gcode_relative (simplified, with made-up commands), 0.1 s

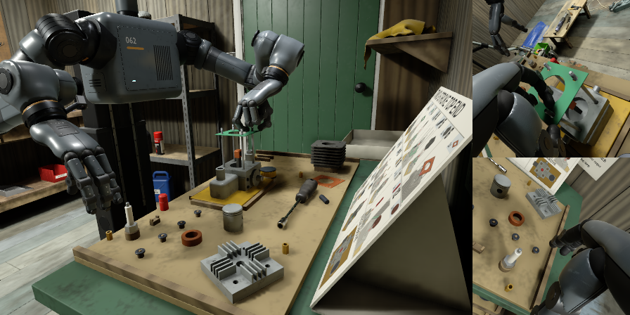R 367 -393 118, 0 0 -100, 100 0 0, 96, tips 17 -13 122, 29 106 123, 6 107 125, -18 107 121. L 483 2 164, 0 0 -100, 41 91 0, 13, tips 17 -26 108, 26 -65 109, 6 -45 63, -14 -43 56. Base. Camera 848 -650 301, -53 81 -26, 84 54 -5

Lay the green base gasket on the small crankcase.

T2 G91 G1 X0.0 Y-0.1 Z-2.6 A0.0 B0.0 C0.0 S0.0
